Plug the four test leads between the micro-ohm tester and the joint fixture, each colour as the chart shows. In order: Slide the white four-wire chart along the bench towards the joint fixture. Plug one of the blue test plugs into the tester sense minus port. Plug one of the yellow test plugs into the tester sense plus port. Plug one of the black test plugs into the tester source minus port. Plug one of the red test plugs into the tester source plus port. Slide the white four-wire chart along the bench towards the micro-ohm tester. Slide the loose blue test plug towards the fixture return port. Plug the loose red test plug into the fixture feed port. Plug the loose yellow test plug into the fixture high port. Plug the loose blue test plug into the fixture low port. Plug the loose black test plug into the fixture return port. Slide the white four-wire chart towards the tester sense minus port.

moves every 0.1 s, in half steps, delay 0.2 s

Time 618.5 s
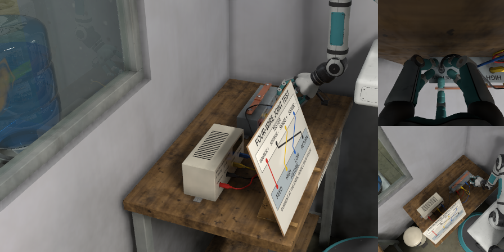C531 R584760719434568531425441470031t500480647i520494646m512517647r483524648l480493647e627615698

Rt500505500m497496500r503495499
R506502498t500505500i495501500m497496500r503495500l505501500
Rt500505500i495501500m497496500r503496500l505502500
R503502497t500499500i495501500m500499499r501498500l505502500
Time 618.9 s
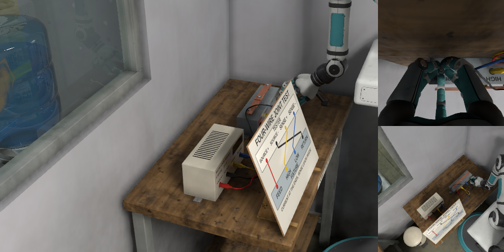C531 R585760719434568531425441470018t500485647i515496647m509513647r488517647l484495647e627615698

R503502497i500499500r500500499l505502500
Rt500506497i492502496m495492495r505493496l507502496
R500500500t500517491i479506486m487481487r513481487l520506486
R496496500t500525484i468509475m480472475r520472477l531509474
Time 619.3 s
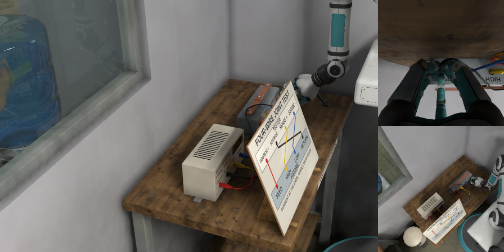C531 R585760719434568531425441470017t500485647i513497648m508512647r488516648l488497648e628616698

R492496501t500526481i465510470m478470470r522469472l533510470
R488500503l532509472
Rr518473475
R493504503m477472471l530510474
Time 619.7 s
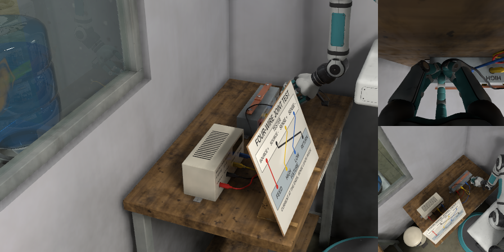C531 R585759719433568531426441470009t500490646i512497647m508509646r492512645l491498645e627615698

Rt500524483
hold
R493504503
R487504505
R481504507
R480504510
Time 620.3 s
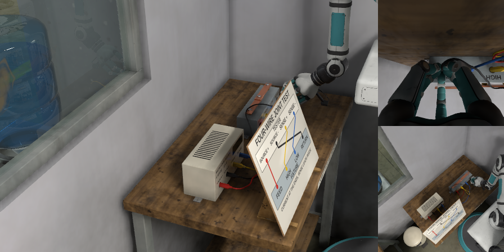C531 R584759719433568531426440470008t500490646i512497647m509509646r493511644l492497645e627615698

R480504510
R481506507
R481504507
R478504509
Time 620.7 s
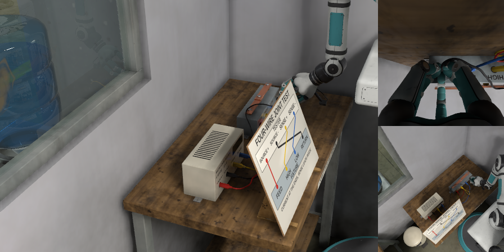C531 R583759720433568531425440470008t500489646i513496647m509508646r493511644l492497645e626615697

R476504509
R476502509
R475502512
hold
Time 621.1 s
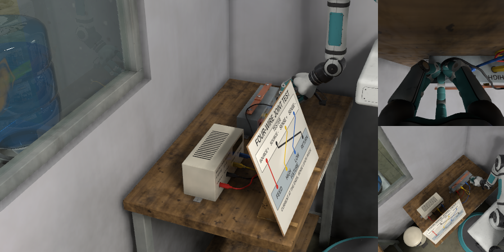C531 R583759720434568531425441471007t500489646i513496647m509507646r494510644l492496645e625615697

R475502514
R474502515
R474504515
R473506513
hold
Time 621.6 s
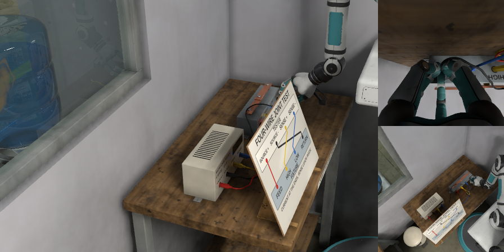C531 R583759720434569531425441471007t500488646i513495647m509507646r494509643l493495645e625615697

R473506513
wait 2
R482502509
R491498506
R497498503
R502500499i465512470m477474472r516477478l528512474
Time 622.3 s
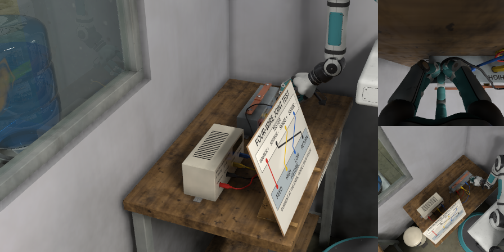C531 R583759720434568531425441471007t500488646i513495647m509507646r494509643l492496645e625615697

R504500499t500516488i475508480m483483482r510485487l519508484
R504500499t500497497i496501494m497500495r499501499l498501497
R505500496t500483501i513496499m507514500r490512503l482495502
R505498496t500483501i515495500m508516501r488515504l480494503
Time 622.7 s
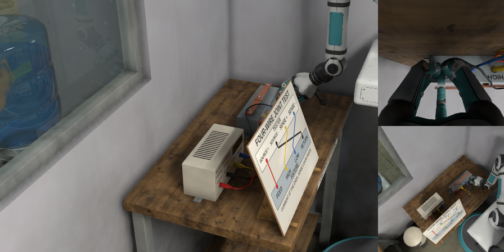C531 R583759720433568531425441470008t500489646i513496647m509508646r494510643l492497645e626615697

R506494498t500485502i517494501m510516502l481494503
R506492498t500494500i514494501m505507501r495506501l491497501
R505494496t500499500i511495501m501502500l498499500
R504492494i509495502m500499500
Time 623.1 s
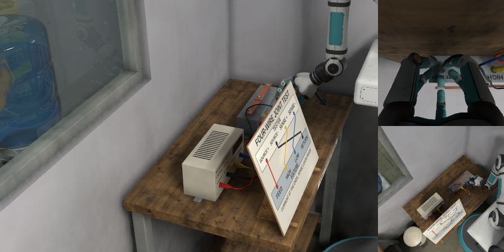C531 R584759720434568531425441470039t500472646i523493645m516522646r484522646l474492646e627614697

R506486493
R506480493i505497502
R506468493497504499500i504498502
R506456493492508497500i502499501
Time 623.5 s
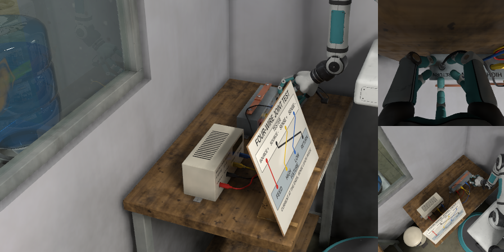C531 R585756719434568531425441470043t500471646i531490646m517524646r483524646l472491646e628611696

R501444487489512494500i496501500
R498432477488516492500i494503499
R492420464486520492500
R491412454486520492500
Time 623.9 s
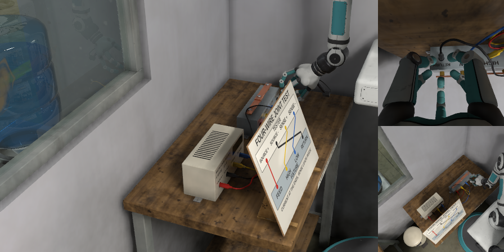C531 R585748718437572531422442477043t500471646i533488647m517524646r483524646l472491646e627602691

R488410447486520492500i498501500
R485410446485520495500
R480410450489522498500
R474410454489522500500
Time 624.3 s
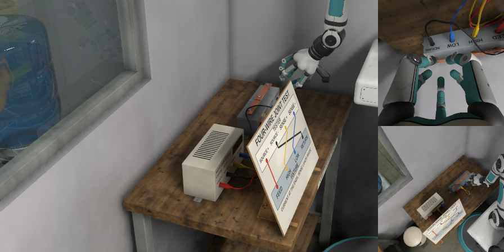C531 R583730709447578532417445496043t500471646i528491647m517524646r483524646l472491646e626581673

R461412461491522504500
R453414467491520506500
R447420458491516506500
R449428447491508506500
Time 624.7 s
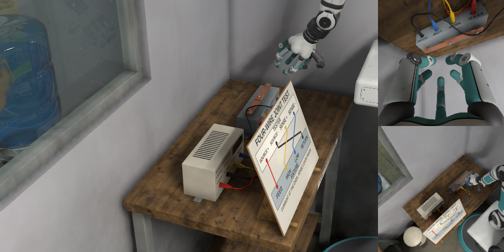C531 R577711699452581534418445514043t500471646i528491647m517524646r483524646l472491646e630565648

R453440430496496500500
R458452420500484494500
R463462411501476491500
R467470405501474491500
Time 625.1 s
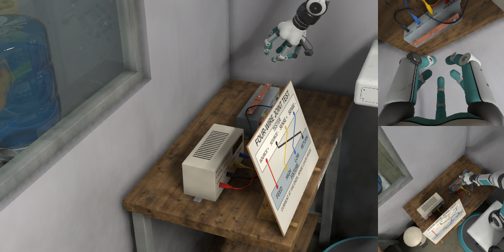C531 R566695687453582533420444522043t500471646i528491647m518524646r483524646l472491646e639559631

R472476401501474491500
R477480397500474489500
R484482394498478490500
R493484393493486492500
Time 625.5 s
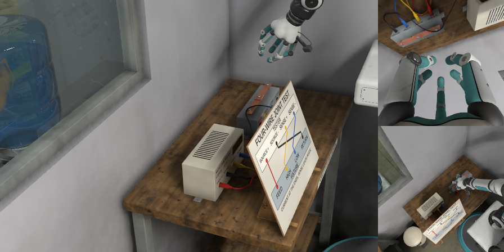C531 R558686665454585525413451505043t500471646i528491647m518524646r483524646l472491646e650557621

R502486394486496492500
R509488396484504491500
R516496399482508488500
R523502401481510484500
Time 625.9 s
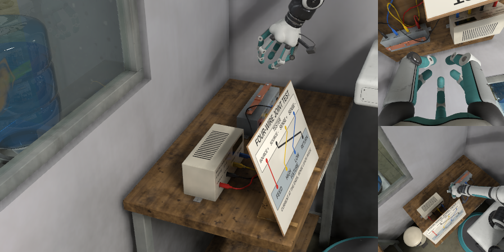C531 R556683644457589518410456501043t500471646i528491647m518524646r483524646l472491646e655557619

R515506402481514479500
R502508400482516477500
R486512403484518476500
R478514406486520475500
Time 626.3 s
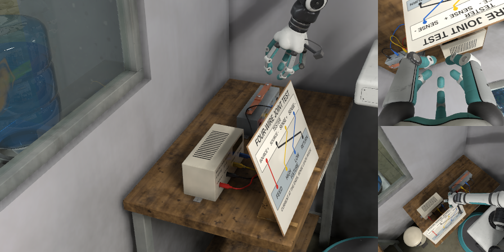C531 R560683622469594510407467514043t500471646i528491647m518524646r483524646l472491646e657557619

R477516414488520475500
R481516430491518478500
R485516450493514483500
R489514466495512487500
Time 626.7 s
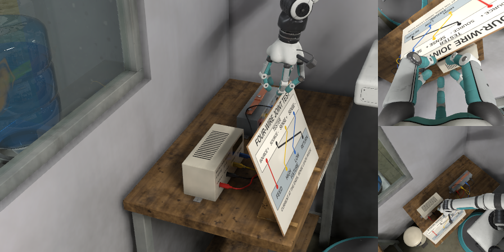C531 R557686601487599504406487530043t500471646i528491647m518524646r483524646l472491646e641558616

R495512483496510491500
R500510494498506494500
hold
hold
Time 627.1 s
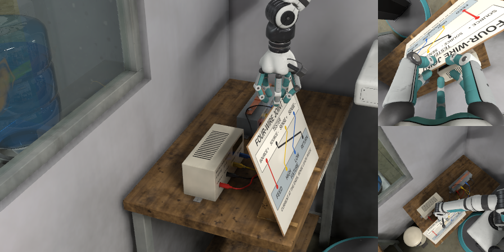C531 R554689592498600501408498540043t500471646i528491647m518524646r483524646l472491646e631560612

R501500504500500500500
hold
R501500502t500498500i502499500m501502500r499502500l498500500
R501508502500502500500t500494500i506498500m503505500r497505500l494499500
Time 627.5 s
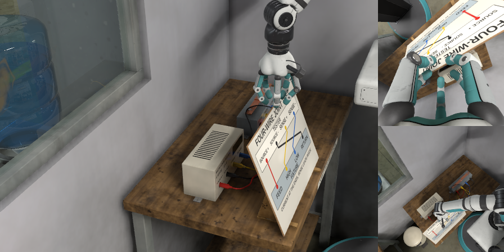C531 R554690592499600501409499541043t500471646i528491647m518524646r483524646l472491646e629561612

R501520502t500493500i507497500m504506500r496506500l493498500
R501528504499502498500i506498500
R501532504t500497500
R501532502
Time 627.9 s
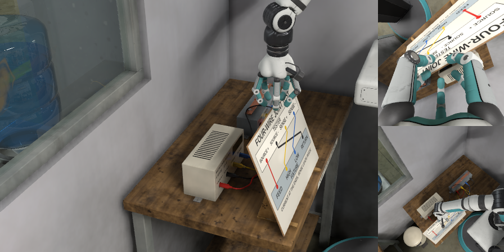C531 R554692592500600501409499542052t500466647i532490647m520527646r480527646l468490646e627561612

R503532501t500502500i498501500m499499500r500499500l502500500
R504530500t500505500i495502500m498497500r502497500l504501500
R505524502
R503512501t500505500i495502500m498497500r502497500l504502500
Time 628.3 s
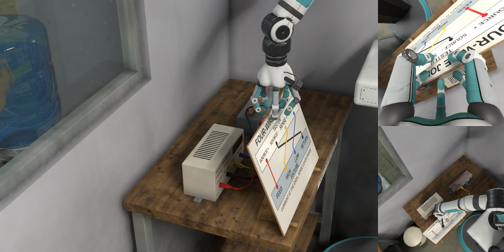C531 R554700592501600500409500542057t500463647i535489647m521530646r478530646l466489646e622563610

Rt500505500i495501500m498497500r502497500l504502500
Rt500505500i495501500m498497500r502497500l504502500
Rt500505500i495501500m498497500r502497500l505501500
Rt500505500i495502500m497497500r503497500l505501500
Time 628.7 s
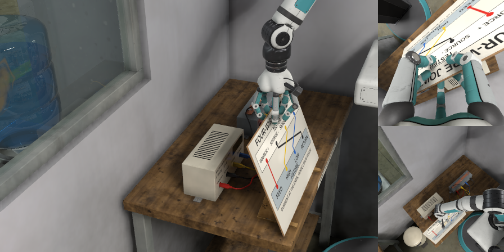C531 R554703592501600500409500542047t500470647i529491647m519526646r481526646l470490647e619564610

Rt500505500i495502500m497497500r503497500l505501500
Rt500505500i495502500m497497500r503497500l505502500
Rt500505500i494502499m498496500r502497500l505502500
Rt500505500i494502499m498496500r502497500l505502500
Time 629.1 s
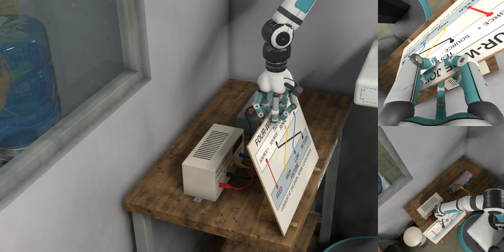C531 R554703592501600500409500542036t500477647i523492647m516522646r484522646l476492647e619564610

Rt500505500i494502499m498496500r502496500l505502500
Rt500505500i495502500m497496500r502496500l505502500
Rt500505500i496502500m497496500r502496500l505502500
Rt500505500i496502500m497496500r503497500l506502499
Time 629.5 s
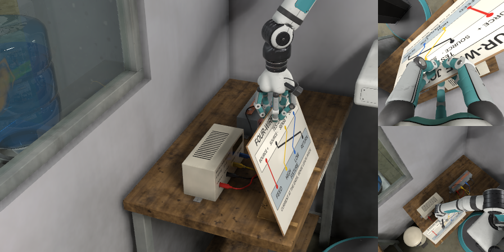C531 R554703592501600500409500542027t500482647i517494646m514519646r486519646l481494647e619564610

Rt500505500i495502500m497496500r503497500l506502499
Rt500505500i495502500m500499500r503496500l506502500
Rt500505500i494503500r500499500l505502500
Rt500506499i493503499m500500499r500500499l506503499
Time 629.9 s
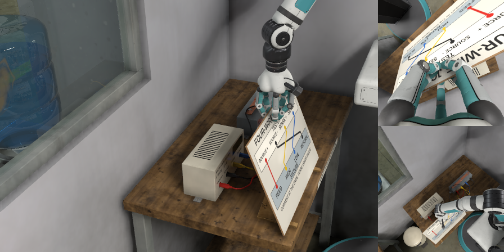C531 R554703592501600500409500542018t500488647i513495647m511515647r489516647l486495647e619564610

Rt500506499i491504501l508503501
Rt500503498i491503499m498497498r502497498l509503500
Rt500505496i492503493m496493497r504493497l508502494
R503500503t500506496i492503492
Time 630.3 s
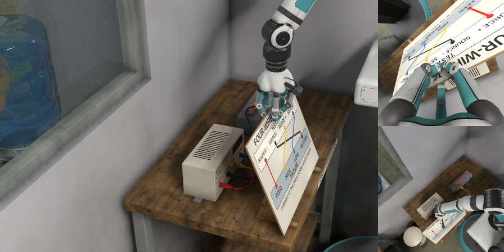C531 R554703592501600500409500542018t500491649i511497652m511517647r489518647l489497650e619564610

R504500511i493502492
R507500523
R509500535500498500500i493503495l506502496
R512500542500496500500
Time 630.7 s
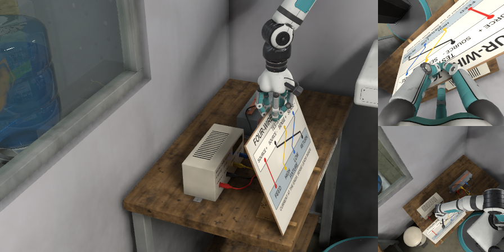C531 R554703593501600500409501542016t500491647i510497649m510517647r490516647l490497648e620564610

R513500551500496500500t500504498l505503497
R514500559501496502500
R515500561501496502500i493502496
R516500558500496500500t500504497l504504497
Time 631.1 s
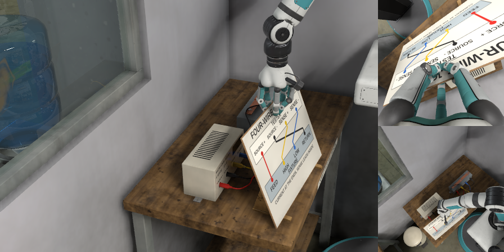C531 R556703601501600500408501540015t500492647i510498648m510517647r490516647l490496647e621563613

R513500551t500503497
R510500543501498502500
R509500533l503504497
R508500525i494502496l503505497
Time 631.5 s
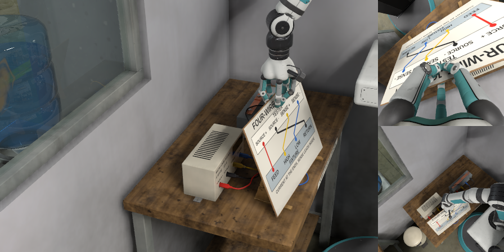C531 R559703614501600499408501538016t500491646i510499648m509518647r490516647l490496647e624562618

hold
R504500505l503505498
Rt500503498
Rl502505498
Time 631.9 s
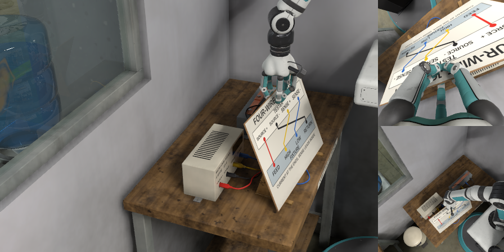C531 R560703618500600499407500538016t500491646i510499647m509518647r490516647l489496647e625562619

hold
hold
hold
Rt500502498l501506498
hold
hold
hold
hold
hold
Rl501506499
hold
Rl500506499
hold
hold
Ri495502497
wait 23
Rt500502499
Rt500497500i500501499m500495498r501498499l495505500
Rt500486501i511497500m504501499r497503500l485502501
Rt500479500i519495500m507505499r494507500l478499501
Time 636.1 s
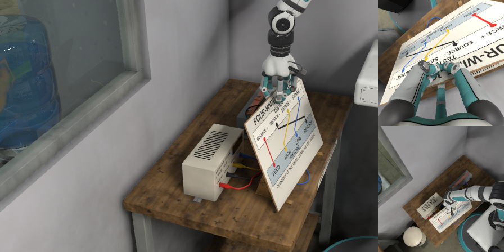C531 R560703618500600500407500538016t500490645i510498647m509518647r490515647l489496646e625562619

Rt500481500i518494500m508506499r493508500l479498501
Rt500490500m508505500l484497501
Rt500497501i505497500l492497500
Rt500500501m501501500r499501500l497497500
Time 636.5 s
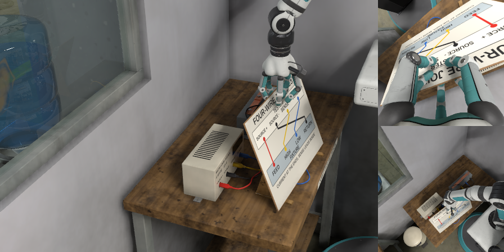C531 R560703618500600500407500538040t500470645i526494647m515522646r484522646l471494647e625562619

Rt500501501i500499500l501498500
Rl503499500
Rt500501500i499500500m499499500l504501500
Rt500501500l504501500
Rl503501500
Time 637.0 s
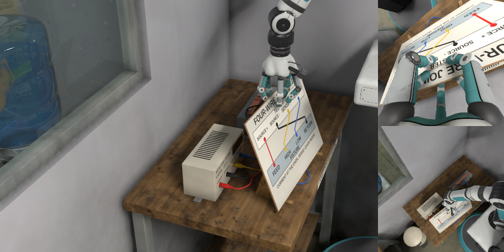C531 R560703618500600500407500538044t500469646i529492647m518524646r483524647l467490647e625562619

hold
hold
Rt500501500i499499500l501500500
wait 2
R503496501
R503494501
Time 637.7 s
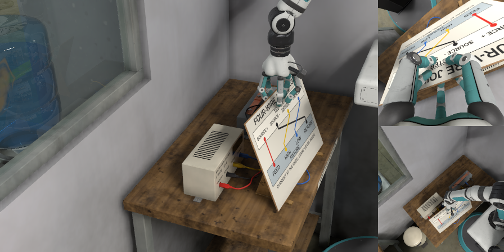C531 R560703618500600500407500538042t500471646i527491647m517523646r483524647l472491647e625562619

R503492501
R503486501
R501482502
R503474501
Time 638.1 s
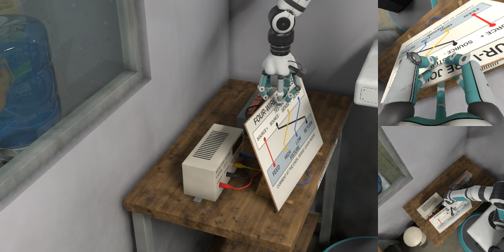C531 R560702618500600500407500538042t500471646i527491647m517523646r483524647l472491647e626561619

R503466501t500498500i502500500m501501500r499501500l499499500
R503458501t500495500i505499500m503504500r497504500l496498500
R503454501t500492500i508498500m506508500r495507500l492497500
R494446500499506496500t500493500i507498500m505507500
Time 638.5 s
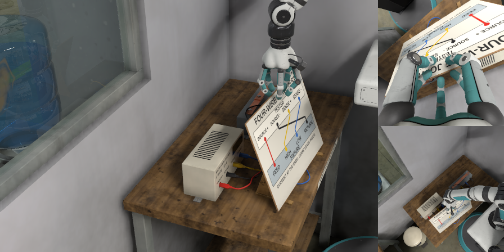C531 R560696618500600500407500538044t500470646i528491647m518524647r482524647l472491647e630560619

R481440501497512493500i505498500m503504500
R462448502495520487500t500498500
R446460500495526483500
R442468499495526483500
